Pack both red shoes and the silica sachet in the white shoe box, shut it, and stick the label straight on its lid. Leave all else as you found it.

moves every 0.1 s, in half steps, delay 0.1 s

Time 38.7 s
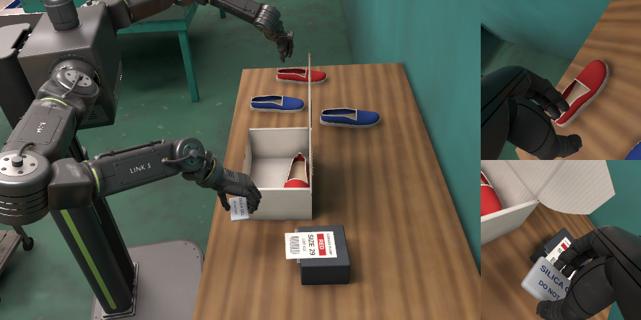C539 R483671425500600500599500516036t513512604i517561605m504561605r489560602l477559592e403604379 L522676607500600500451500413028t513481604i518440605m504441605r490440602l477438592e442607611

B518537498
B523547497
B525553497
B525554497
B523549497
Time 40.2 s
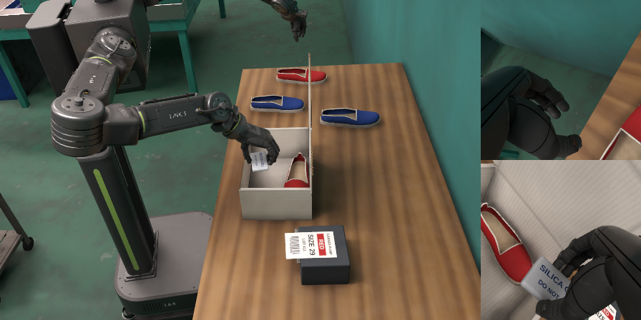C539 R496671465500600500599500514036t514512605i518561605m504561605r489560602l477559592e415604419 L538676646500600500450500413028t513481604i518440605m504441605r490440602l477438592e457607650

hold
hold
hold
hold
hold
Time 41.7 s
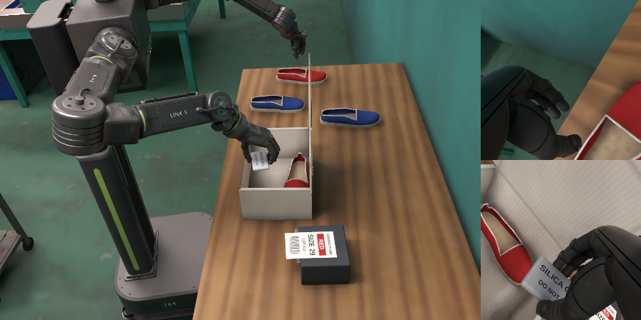C539 R496670465500600500599500514036t513512604i518561605m504561605r489560602l477559592e414604419 L537698646500600500451500413028t513481604i518440605m504441605r490440602l477438592e461619645

L494576501
L496566500
L496544500
L497522499
L498506501
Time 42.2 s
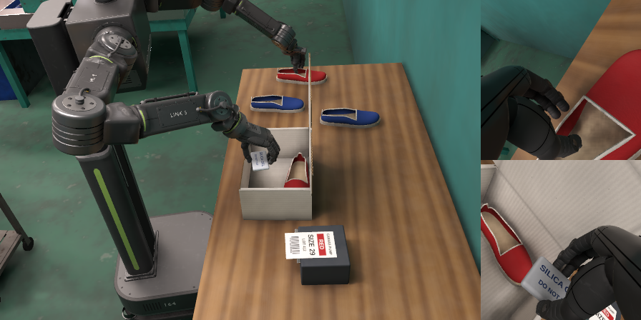C539 R496671465500600500599500514036t513512604i518561605m504561605r489560602l477559592e415604419 L536711646500600500451500413028t513481604i518440605m504441605r490440602l477438592e462627641

hold
hold
hold
Lt500495500i500504500m500504500r500505500l500504500
hold
Li500504500m500504500r500505500l500505500
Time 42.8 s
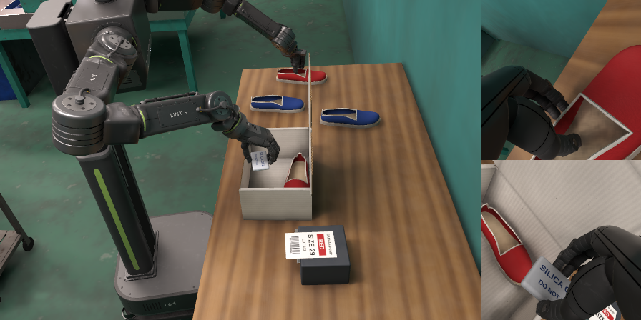C539 R496671465500600500599500514036t513512604i518561605m504561605r489560602l477559592e415604419 L536712646500600500451500413024t513479604i518442605m504443605r490443602l477440592e462627641

Lt500496500i500504500m500504500r500505500l500505500
Li500504500m500504500r500505500l500506500
Lt500497500i500505500m500504500r500505500l500506500
Lt500496500i500499500m500504500r500505500l500506500
Li500498500m500504500r500505500l500506499
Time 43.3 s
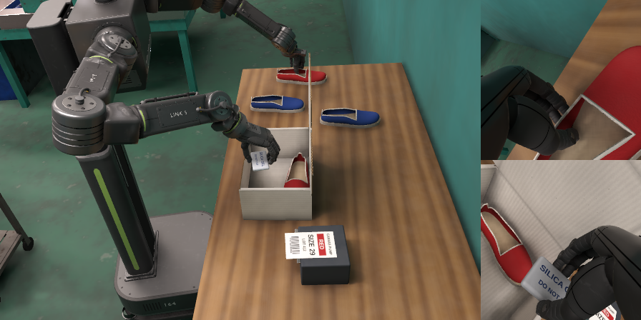C539 R496671465500600500599500514036t513512604i518561605m504561605r489560602l477559592e415604419 L536712646500600500451500413012t513473604i518448605m504449605r490451602l477450592e462627641

Lt500496500i500498500m500504500r500505500l500506499
Lt500496500m500504500r500505500
Lt500496500m500504500
Lt500501500m500504500
Lt500492497i500504499m500501499r500498500l500498500
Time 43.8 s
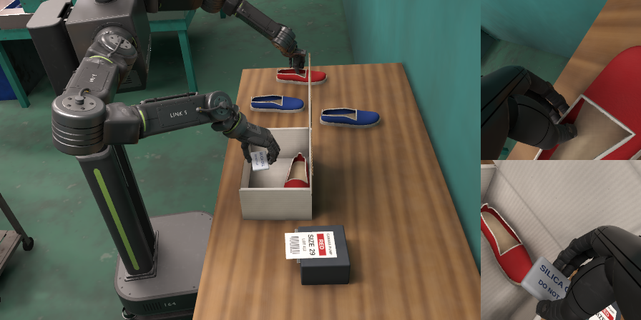C539 R496671465500600500599500514036t513512604i518561605m504561605r489560602l477559592e415604419 L536712646500600500451500413007t513470605i518446605m504454606r490457602l476456591e462627641

Lt502477490i499512496m500505497
Lt505465480i499519493m500508495
Lt505466479i499519492m501511494
L498492501i500520491m501513493
Ri499492498 L498482501t504469480m501514492r500501500
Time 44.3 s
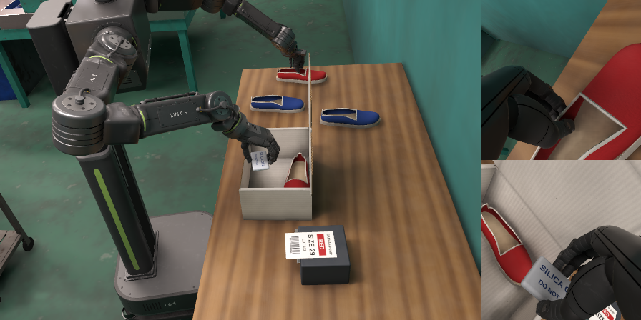C539 R496671465500600500599500514036t513512604i518561605m504561605r489560602l477559592e415604419 L536712646500600500451500413000t514463603i514448604m504453605r490455602l476454591e462627641

L498462501t503470481i503521491l500501500
L497440499m502512493
L494422487500504500500e492450526
L490416469500512500500e492442526
L485420443500522500500t500470481
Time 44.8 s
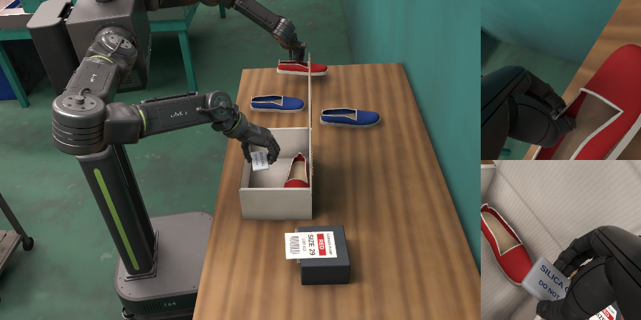C539 R496671465500600500599500514036t513512604i518561605m504561605r489560602l477559592e414604419 L536700644500600500449500414000t517464603i517449605m506455605r490456602l476455591e460620646

L478430413498532501500
L475438393498540501500
L471444379498546501500
L471446375500548500500e505464496
L469448371500548500500t498470481m498513493e509464487
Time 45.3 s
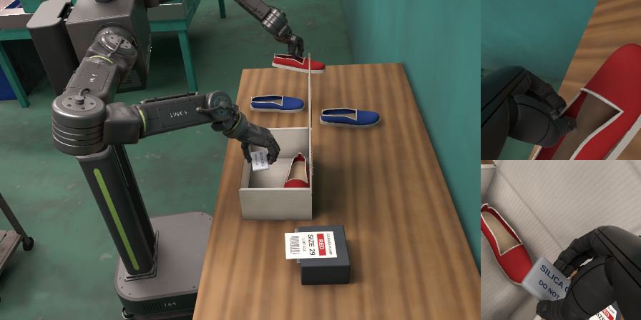C539 R496671465500600500599500514036t513512604i518561605m504561605r489560602l477559592e415604419 L532688623500600500428500431000t517464603i517449605m506454605r490456602l476455591e459611649

L469448371500548500500e512462483
L467450372498548501500e516468477
L469452371498548501500
L468456369498548501500
L468462369498548501500
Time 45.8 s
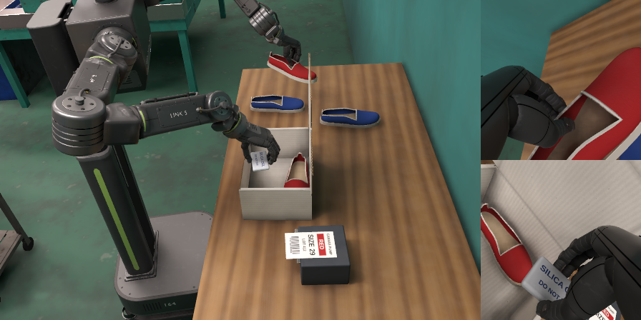C539 R496671465500600500599500514036t513512604i518561605m504561605r489560602l477559592e414604419 L526678597501600501409501459000t514464603i516449605m503454605r490456602l476455591e462604644

L468468367498548501500e527480454
L468474367498550501500e530484446
L468480367498548501500t499471482i500521490e531484442
L467484366498548501500
L467488366498548501500
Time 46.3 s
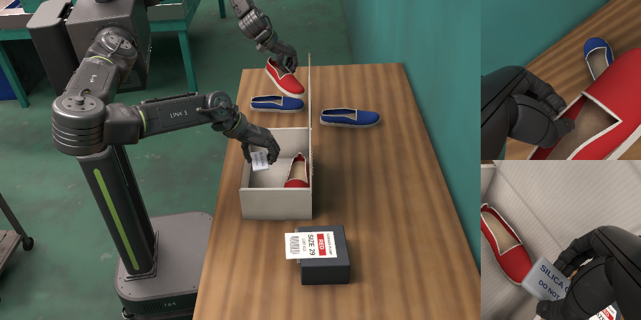C539 R496671465500600500599500514036t513512604i518561605m504561605r489560602l477559592e415604419 L520673572500600500401500488000t514464603i517449605m503454605r490456602l476455591e467602636

L467490366500548500500t500470482m501515492r500501500
L469490365500548500500i499519491r501506497e527500426
L468490369498546501500e525498420
L469490371497546499500i500520490m502515491e521498417
L473492389497540499500i503522489m502514492
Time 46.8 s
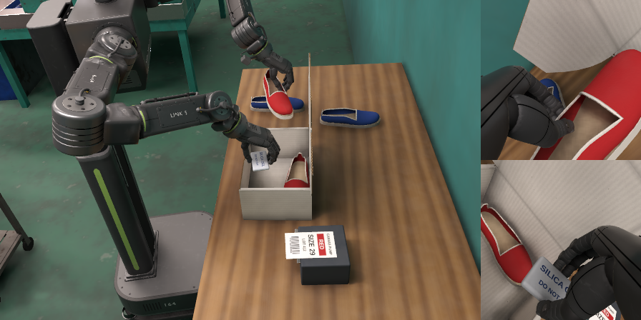C539 R496671465500600500599500514036t513512604i518561605m504561605r489560602l477559592e415604419 L514671542500600501403500525000t513464603i515449604m502455605r490460600l476455591e474601617

L479494415497530499500
L485494448498520501500t500468480i498518492m502513493r500502499
Li498516493
Li496514494
Lt501465478i496510495r501506497
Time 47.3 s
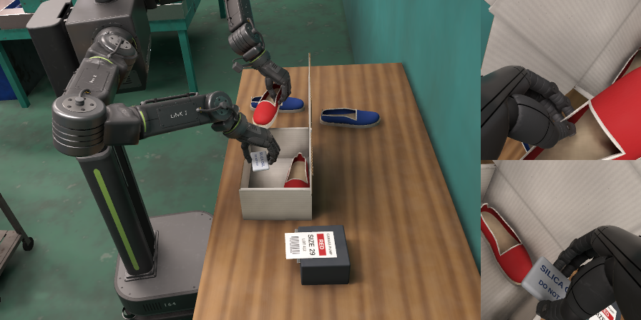C539 R496671465500600500599500514036t513512604i518561605m504561605r489560602l477559592e415604419 L511670530500600500408500539001t513467604i519453604m506455605r489457602l476455591e475602610

Lt501466479i500514493
hold
hold
Li496512495m497514492
hold
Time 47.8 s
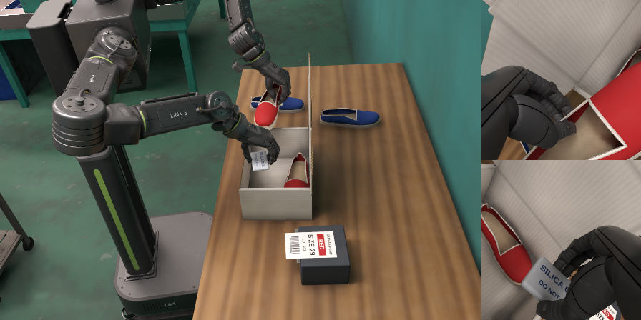C539 R496671465500600500599500514036t513512604i518561605m504561605r489560602l477559592e415604419 L511670530500600500408500539001t513467604i520452604m507455605r490458601l476455591e475602610

L497498503
Lt500467480i499516493
Li500517491
hold
hold
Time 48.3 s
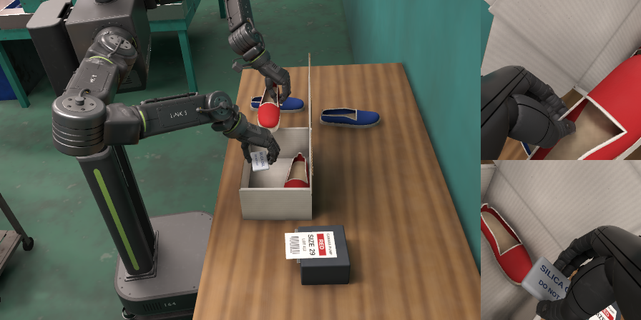C539 R496671465500600500599500514036t513512604i518561605m504561605r489560602l477559592e415604419 L511670530500600500408500539000t514466604i515452604m506455605r490460600l476455591e475602610

B498497500
B494488502
B488475504
B482463505
B477455506
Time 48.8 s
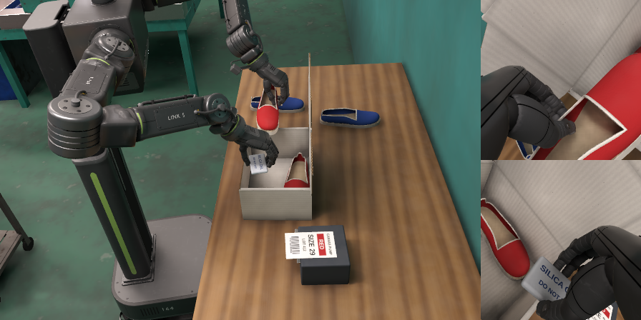C539 R494670460500600499599500515036t513512604i518561605m504561605r489560602l477559592e413604414 L509671525499600499408500538000t514466604i515452604m505455605r490460600l476455591e473602605

B475449507
Li502517492m499514491 B474448508
B476451507
B479458506
Lt499468480i503520490m501512493r500500501 B484467505
